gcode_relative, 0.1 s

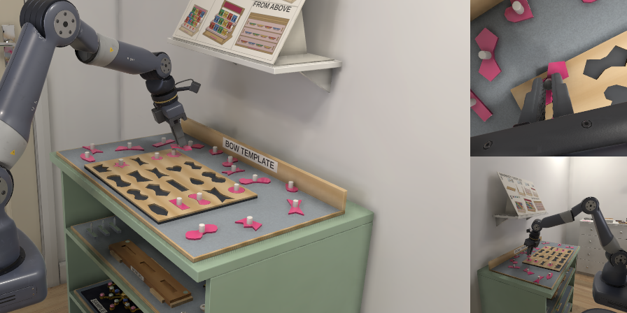R 623 134 64, 33 -6 -94, -19 -98 -1, 11. Base. Camera -185 -1150 568, 58 74 -34, 80 -60 5

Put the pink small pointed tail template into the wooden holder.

G91 G1 X-2.4 Y-13.6 Z-0.3 A-0.3 B-0.3 C-4.2 S7.0
